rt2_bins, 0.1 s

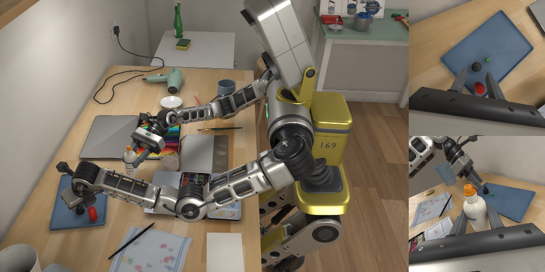R 548 47 101, 47 83 -31, 87 -49 0, 41. L 665 217 66, 37 -31 -88, -64 -77 1, 42. Base. Camera 202 998 944, 8 -80 -60, -99 -10 0

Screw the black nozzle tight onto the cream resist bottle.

0 128 128 128 128 128 128 186 130 126 123 128 128 128 152 128 128 128
